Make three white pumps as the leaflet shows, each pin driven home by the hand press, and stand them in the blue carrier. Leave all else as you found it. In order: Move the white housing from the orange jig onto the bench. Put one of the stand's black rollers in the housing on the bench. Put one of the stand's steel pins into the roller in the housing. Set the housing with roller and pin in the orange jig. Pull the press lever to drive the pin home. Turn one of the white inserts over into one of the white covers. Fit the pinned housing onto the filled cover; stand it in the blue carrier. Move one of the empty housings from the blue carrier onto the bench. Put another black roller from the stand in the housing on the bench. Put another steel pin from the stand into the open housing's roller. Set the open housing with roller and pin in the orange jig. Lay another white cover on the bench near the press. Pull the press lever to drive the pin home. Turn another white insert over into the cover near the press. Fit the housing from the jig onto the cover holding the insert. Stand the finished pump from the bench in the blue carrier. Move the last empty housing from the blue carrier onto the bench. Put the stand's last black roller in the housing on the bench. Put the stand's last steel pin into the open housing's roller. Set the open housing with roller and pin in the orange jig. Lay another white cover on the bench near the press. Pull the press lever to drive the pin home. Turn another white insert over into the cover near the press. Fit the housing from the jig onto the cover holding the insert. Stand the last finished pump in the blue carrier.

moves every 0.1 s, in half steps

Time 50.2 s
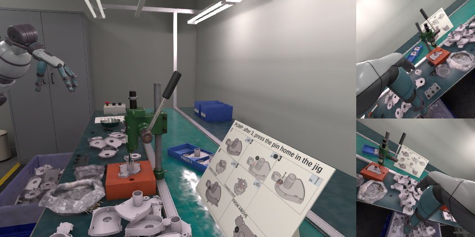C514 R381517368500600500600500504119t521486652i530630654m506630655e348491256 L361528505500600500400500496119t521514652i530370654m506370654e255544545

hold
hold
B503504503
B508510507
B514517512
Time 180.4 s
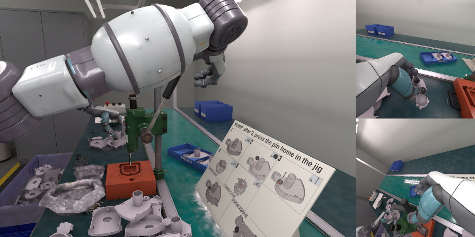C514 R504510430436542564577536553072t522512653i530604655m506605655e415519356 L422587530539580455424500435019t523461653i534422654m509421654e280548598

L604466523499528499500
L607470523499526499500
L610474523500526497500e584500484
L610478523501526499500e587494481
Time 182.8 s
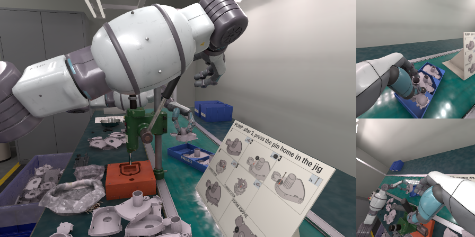C514 R504510429436542564577536553072t522512653i530604655m506605655e415519356 L502584540503580440400501496019t523461653i534422654m509422653e364551552

L502542496504508496500
L503554494503508497500
L503546497e507514487
L501542499e503512492
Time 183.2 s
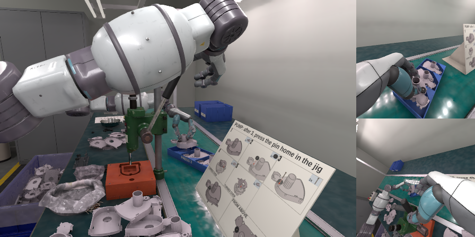C514 R504510430436542564577536553072t522512653i530604655m506605655e415519356 L503594539502581442400502501019t523461653i534422654m509422653e365555549

L500536500
L499532499
L500524500
L500514500
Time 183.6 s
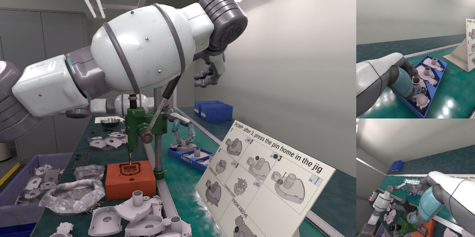C514 R503510430436542564577536553072t522512653i530604655m506605655e415519356 L503600539502581442400503500019t523461653i534422654m509422653e366557548

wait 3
Lt501485495i498508497m500507497
L500502503t500495499i499503499m500502499
Lt500501500i500499500m500499500
L500500503
L500500503i500499500m500499500
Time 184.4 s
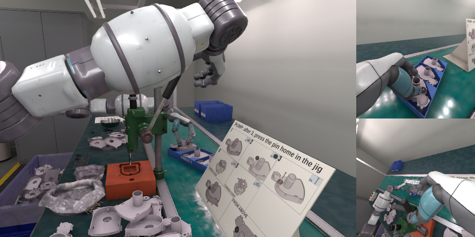C514 R503510429436542564577536553072t522512653i530604655m506605655e415519356 L503600539502581442400503500023t523463653i534420655m509420653e366557548

L500498503t500501500m500499500
L500496503t500502500i500497500m500497500
L500492503t499508500i500492500m500492501
L500472503t499511500i500490500m500490501
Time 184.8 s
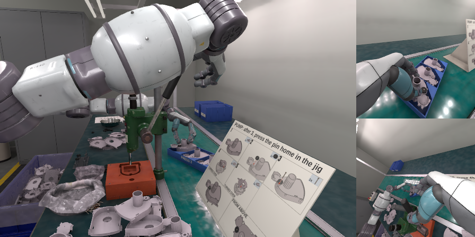C514 R503510430436542564577536553072t522512653i530604655m506605655e415519356 L502599540502581442400503500034t523469653i534414655m509414654e366557548

L501448501t499512500i500490500m500489501
L507430493500496500500
L516432479499490499500t499504500m500497500
L532454456496480501500e498480507
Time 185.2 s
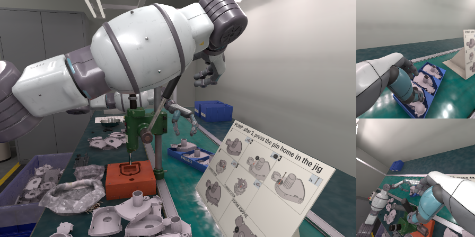C514 R503510429436542564577536553072t522512653i530604655m506605655e415519356 L505586537505581441400503496051t522478653i534406655m509406655e365552550

L547482436494472503500e504490496
L556510422493468501500e512502486
L556530425494468500500
L544544442494474500500
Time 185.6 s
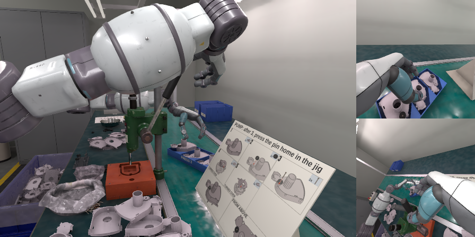C514 R503510429436542564577536553072t522512653i530604655m506605655e415519356 L516588523516579440403500475052t521478653i534406655m509406654e367551547

L532544459497480500500
L516532479
L506512492499496499500
hold
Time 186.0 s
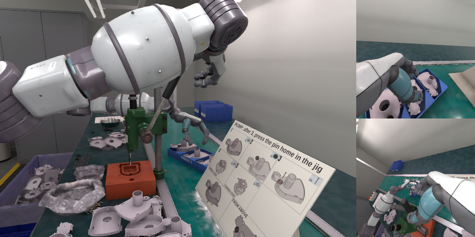C514 R504510430436542564577536553072t522512653i530604655m506605655e415519356 L519593519520578440405500469052t521478653i534406655m509406654e369554544

hold
hold
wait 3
L500520500t500496500i500504500m500503500
L501540501499500501500t500494500i500505500m500505500
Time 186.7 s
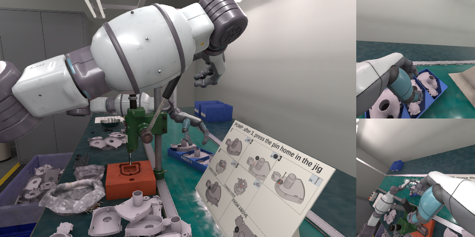C514 R503510429436542564577536553072t522512653i530604655m506605655e415519356 L519594519520578440405500469050t521477653i534407655m509407654e369555544

L501550501t500499500i500501500m500501500
L501540501t500494499i499503499m500503499
L500534500t500500501i500502500m500501500
L497532500t500498500i500502500m500502500
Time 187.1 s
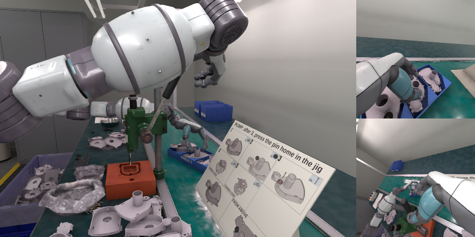C514 R504510430436542564577536553072t522512653i530604655m506605655e415519356 L519603520519577439405499469041t522472653i533411654m509410654e369559542

L499520499t501490498i500506499m500506499
L501508501t500499500i500499500m500501500
Lt500503501i500498501
Li500497501
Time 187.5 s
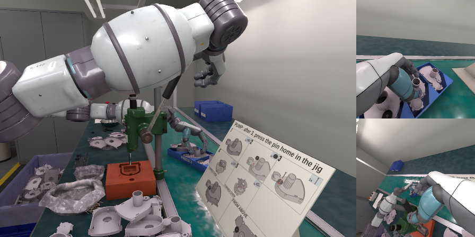C514 R503510430436542564577536553072t522512653i530604655m506605655e415519356 L519605520519577439405499469035t522469653i534413654m509413654e369561541

hold
Lt500496500i500504500m500503500
Lt500492500i500507500m500507501
Lt500490500i500510500m500510500
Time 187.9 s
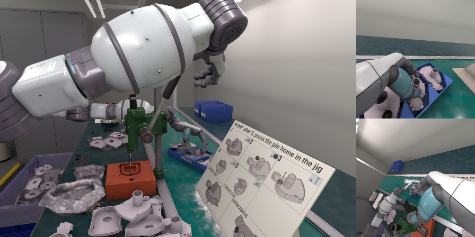C514 R503510430436542564577536553072t522512653i530604655m506605655e415519356 L519605520519577440405499469029t522467654i534417655m509417655e369561541

Li500506500m500510500
Lt500496500i500506500m500505500
Lt500496498i500502499m500502498
Lt501486496i499506498m500505497
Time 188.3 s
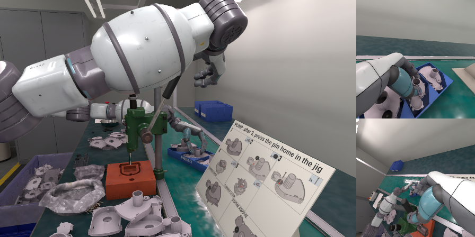C514 R503510430436542564577536553072t522512653i530604655m506605655e415519356 L519605520519577440405499469022t522464653i534422655m509421655e369561541

Lt502478493i499509497m500510496
Lt502477493i498510497m499511496
Lt501485496i499507498m499508497
L500486500e496486507
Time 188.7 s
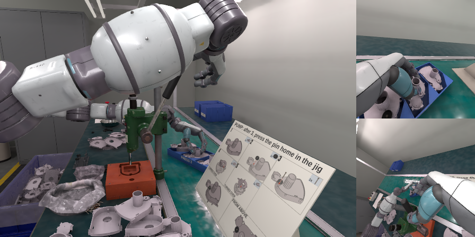C514 R503510430436542564577536553072t522512653i530604655m506605655e415519356 L519605520519577440405499469020t522462653i533423654m509421654e369561541

L500464500
L497440500
L492434500500498500500
L472434502
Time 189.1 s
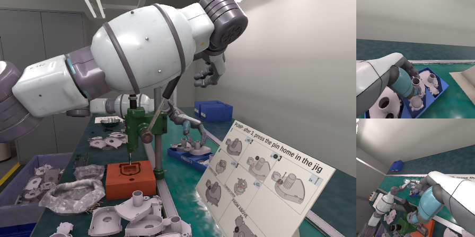C514 R503510429436542564577536553072t522512653i530604655m506605655e415519356 L518594520520577440405500468020t522462653i534423654m509421654e368556545

L442440502500496500500
L412452506500496500500t501484496m500509497e416472606
L394460504499494499500t501482494i499508497m500510496e403472610
L387470502497494500500t501480493i498509497m500511495e401476599
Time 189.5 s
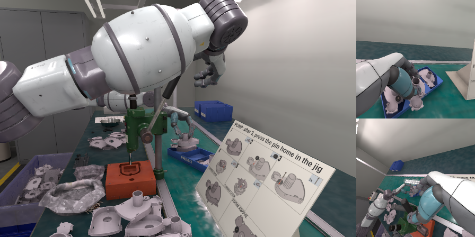C514 R503510430436542564577536553072t522512653i530604655m506605655e415519356 L501585520523577441407501464020t522462653i534423654m509421655e354550564

L384480499499494501500t502478493i498510497e400484586
L384488499499496501500t502479493e403488575
L383496498499496501500e402492568
L383502498499496501500e405494559
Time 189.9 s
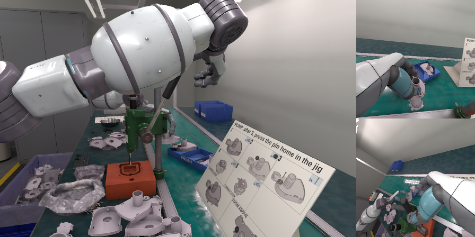C514 R504510429436542564577536553072t522512653i530604655m506605655e415519356 L478583520526577442409501459019t522462653i533423654m509421654e334547580

L384506496500494503500e406498552
L384512496500494503500e408500545
L386518495499494501500e408506540
L386522495499494501500e407504535
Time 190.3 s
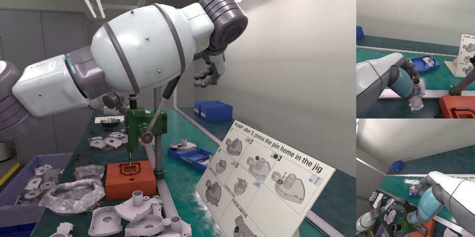C514 R503510429436542564577536553072t522512653i530604655m506605655e415519356 L455585519529577444411501455019t522462653i533423654m509421654e315547589

L387528494500494503500e408504531
L387528494500494503500e411504526
L388532492499494501500e409504523
L390536494499494501500e410504518
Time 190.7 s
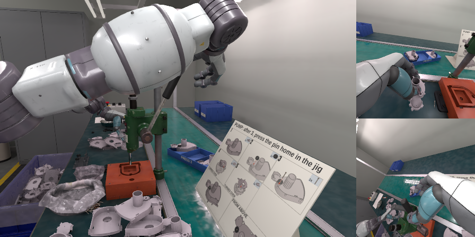C514 R503510429436542564577536553072t522512653i530604655m506605655e415519356 L432591518532577445413500450019t522462653i533423654m509421654e296548595

L391540495501494501500e410502516
L397544495501496501500e415502512
L405546496499496501500e418500509
L426546498499496501500
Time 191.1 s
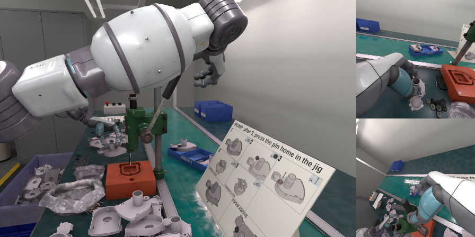C514 R503510430436542564577536553072t522512653i530604655m506605655e415519356 L415598517534578447415500447019t522462653i533423654m509421654e279549598

L455542499t501482495i499508498m499510496
L482540498t501485496i499507498m499509497
L496538498t501486496i499506498m499508497
L500528500
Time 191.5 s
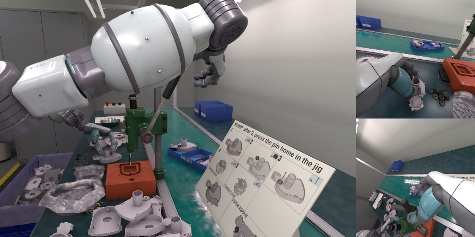C514 R504510429436542564577536553072t522512653i530604655m506605655e415519356 L409607517534578447416500446020t522462653i533423654m508421654e274550598

L501512501
L500502500
hold
hold
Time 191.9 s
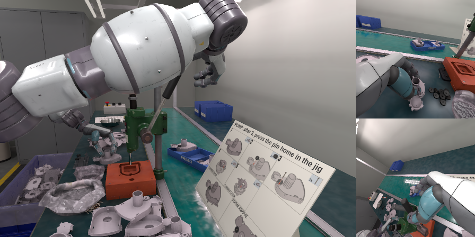C514 R503510430436542564577536553072t522512653i530604655m506605655e415519356 L409608517534578447416500446020t522462653i533423654m508421654e275551598

hold
Lt500493498i500503499m500504498
L500498503t500499500i500500501m500501500
Lt500501500i500499500m500499500
L500496503
L499496501i500499500m500499500
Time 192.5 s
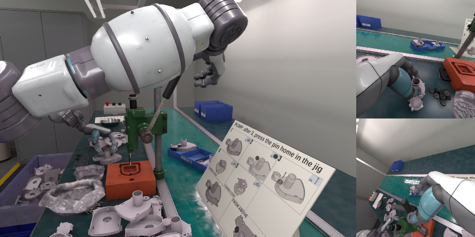C514 R503510430436542564577536553072t522512653i530604655m506605655e415519356 L409607518534578447416500446024t522465653i534421654m508419654e274551598

L497496503t500501500i500498500m500499500
L497496503t500505500i500495500m500495500
L497494503t500509500i500491500m500491500
L495482510t500511500i500489500m500490500
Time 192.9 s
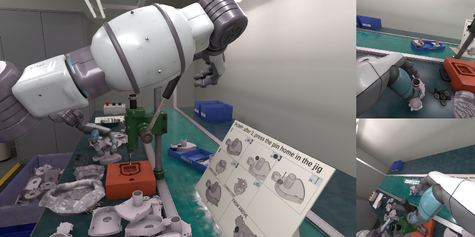C514 R503510430436542564577536553072t522512653i530604655m506605655e415519356 L408607518534578447416500446034t521469653i534416655m509414655e273550598

L490468518t500509500i500490500m500492500
L485454525
L482452528
L484456524
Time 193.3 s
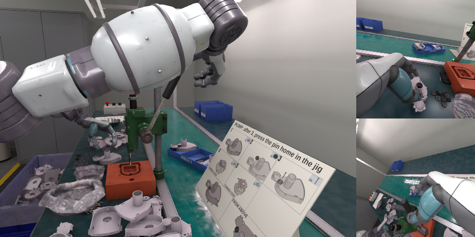C514 R503510430436542564577536553072t522512653i530604655m506605655e415519356 L405599522534578447416500446051t521478653i534406655m509406655e268546598

L488466519
L494480511
hold
hold
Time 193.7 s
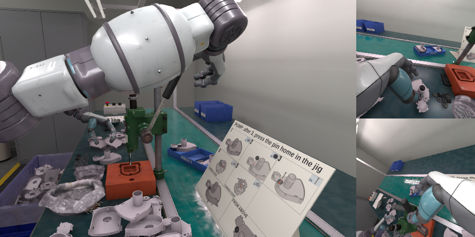C514 R503510429436542564577536553072t522512653i530604655m506605655e415519356 L404594525534578447416500446051t521478653i534406655m509406655e264544598

hold
Lt500501501i500498501
Lt500509502i498489502m499512494
Lt500521501i494477501m498528476
Lt500529499i493471498m499535454
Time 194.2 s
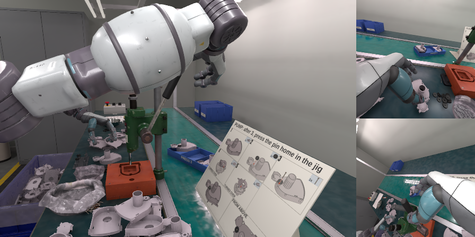C514 R503510430436542564577536553072t522512653i530604655m506605655e415519356 L404594525534578447416500446060t521488655i531393657m507422645e264544598

Lt500526497i491478496m501524449
Li493489497m501510471
hold
Lm501500495
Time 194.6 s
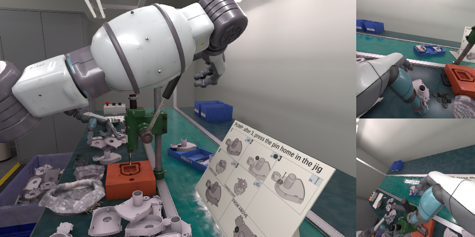C514 R503510430436542564577536553072t522512653i530604655m506605655e415519356 L404594525534578447416500446085t521513652i522371653m508446598e264544598

hold
L496494498503504500500t500497501i500503501
L490484498507510502500t500493502i500506502
L484478498513516502500t500490501i500509501
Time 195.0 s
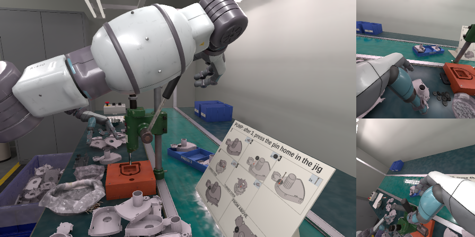C514 R504510430436542564577536553072t522512653i530604655m506605655e415519356 L403592525531579448414501450078t521509653i522375654m509446593e263544598

L479480498516522502500t500489501i500510501
L475488496517524501500t500490500i500510500
L475494496517524501500t500490500i500510500
L475496496518524502500t500491500i500510500
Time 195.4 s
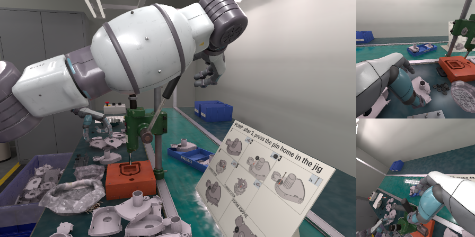C514 R503510430436542564577536553072t522512653i530604655m506605655e415519356 L397590524523586454407506465057t521495654i522390655m509446593e260542598

L475498496517524503500t500490500i500510500
L473500495517526503500t500491500i500510500
L473504495516526502500t500491500i500510500
L472506496517524501500t500492500i500511500
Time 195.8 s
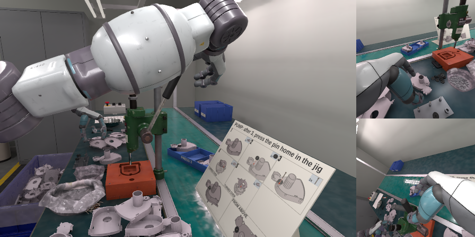C514 R503510429436542564577536553072t522512653i530604655m506605655e415519356 L391591524514591461402508482039t521484654i522403655m509446593e258541598

L472506496517524501500t500491500i500511500
L472508493518524502500t500491500i501511500
L473510492517524503500t500490500i501505500
L472512493517524503500t500499500
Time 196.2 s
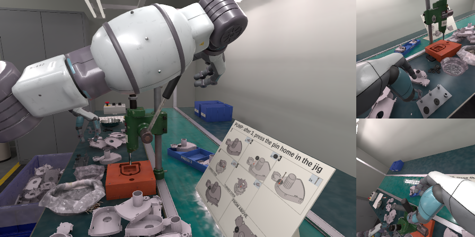C514 R503510429436542564577536553072t522512653i530604655m506605655e415519356 L386593523508595471400508500023t521473654i523414655m509446593e256540598

L473512495517524503500t501495499i501508499m500500499
L472514496518526502500t500498500i500502500m499500500
L473516495518526502500t500495500i500501500
L473518495517524501500t500492499i500506499m500500499
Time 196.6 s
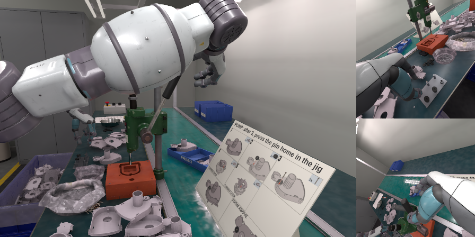C514 R503510430436542564577536553072t522512653i530604655m506605655e415519356 L380596522503598482402506518017t522469654i523417655m508446593e255540598

L472520493516524502500t500498500i500499500m501500500
L472526493517524503500m500500501
L472530493517524503500m500500501
L476532495516522502500
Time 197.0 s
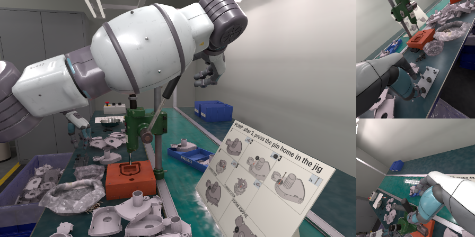C514 R503510430436542564577536553072t522512653i530604655m506605655e415519356 L374601522500600493406502535016t522468654i523416655m509446593e255540597

L480530497513518502500
L487524495510512502500
hold
L499504499
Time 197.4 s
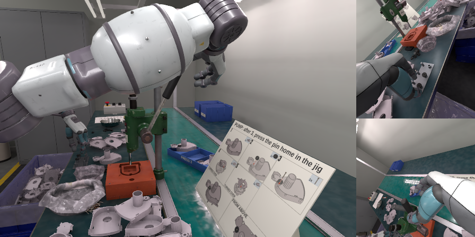C514 R503510430436542564577536553072t522512653i530604655m506605655e415519356 L372605521499600499409499541017t521468654i523416655m509446593e256541598

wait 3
L501512501
L503524500
L501530499
L501524499
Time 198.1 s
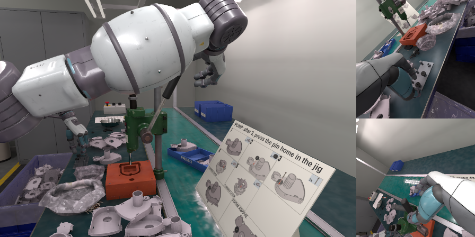C514 R503510429436542564577536553072t522512653i530604655m506605655e415519356 L372608521498600499409499541017t521468654i523416655m509446593e256542598

L500514500
L500506500
hold
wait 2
Lt500495499i500503500
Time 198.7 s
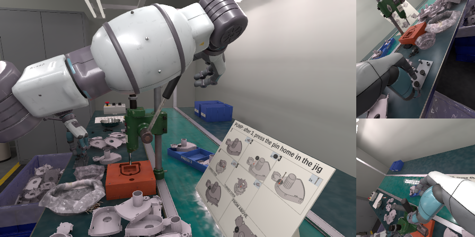C514 R503510430436542564577536553072t522512653i530604655m506605655e415519356 L372611521498600499409499541016t521468654i523416655m509446593e256542598

Lt500493499i500504500
Lt500494500i500504500
Li500504500
Lt500497500i501504500
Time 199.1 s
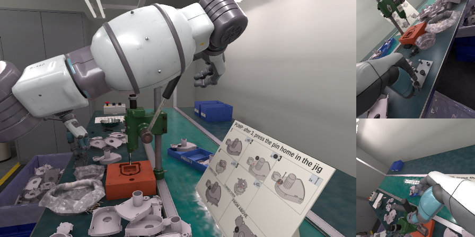C514 R503510430436542564577536553072t522512653i530604655m506605655e415519356 L372611521499600499409499541008t522462653i523421655m509446593e256542598

Lt500496500i501504500
Lt500501500i501504500
Lt500498499i500501499
Lt500493498i500505498m500500498
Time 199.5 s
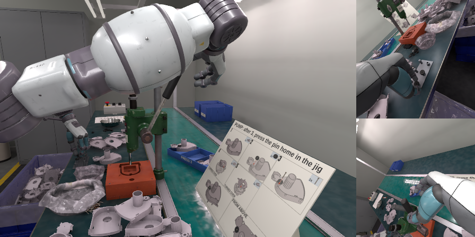C514 R503510430436542564577536553072t522512653i530604655m506605655e415519356 L372611521499600499409499541006t522461653i524424655m509446593e256542598

Lt501488497i501509497m500501496
Lt501488497i501510497
Lm500500496
L500492500m500500496
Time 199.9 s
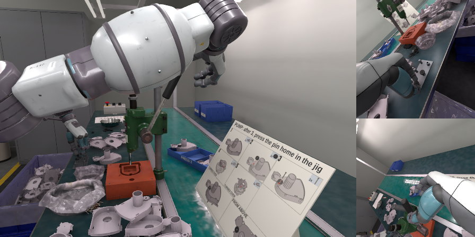C514 R503510430436542564577536553072t522512653i530604655m506605655e415519356 L372611521498600499409499541004t521459653i524424654m509446589e256542598

L501480499m500500496
L513464496499504499500m500500496e508488503
L531452490499508499500
L561450481500514500500m500500496
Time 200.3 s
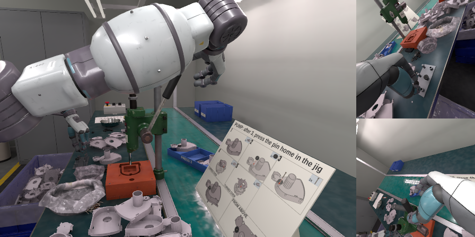C514 R503510430436542564577536553072t522512653i530604655m506605655e415519356 L376603520499600498410500544004t521459653i524424654m509446583e259541598

L587462470501520501500
L606482464500524500500m500499497
L612502461500524500500e635516491
L599522465501522499500
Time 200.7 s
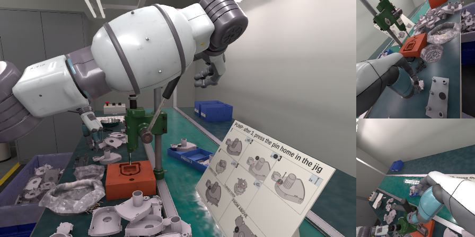C514 R504510430436542564577536553072t522512653i530604655m506605655e415519356 L394600514498600499418499557004t521459653i524424654m509445580e283544598

L577538474501518499500t502490497m500499499
L547540486500512497500
L521524494
L504506499500502497500
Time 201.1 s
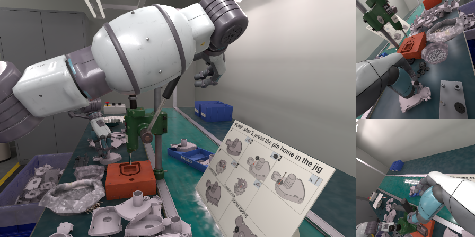C514 R504510430436542564577536553072t522512653i530604655m506605655e415519356 L405607510499600499423500564004t521459653i524424654m509444579e296548595

hold
hold
hold
hold
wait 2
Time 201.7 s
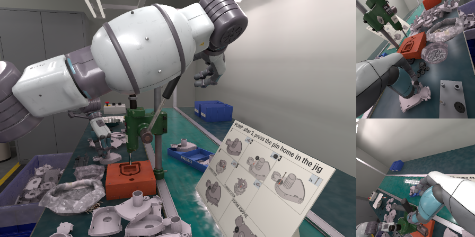C514 R503510430436542564577536553072t522512653i530604655m506605655e415519356 L405607510500600499423500564004t521459653i524424654m509444579e296548595

L496506504499504501500
L491512508499508501500
L491516508
L494514503
